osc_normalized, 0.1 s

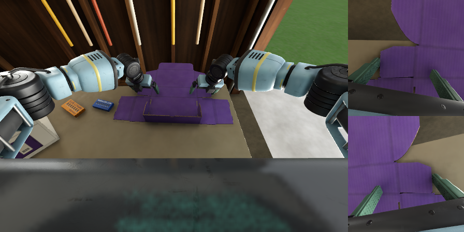R 622 -148 885, 29 16 -94, 9 -99 -14, 110. L 634 143 881, 29 -16 -94, -20 -97 10, 110. Base. Head 0 56. Camera 122 0 1400, 56 0 -83, 0 -100 0

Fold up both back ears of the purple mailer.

[0.016, 0.002, 0.014, 0.038, -0.008, -0.073, -1.00, 0.020, -0.004, 0.009, -0.035, 0.001, 0.090, -1.00, 0.000, 0.000, 0.000, 0.000, 0.000]
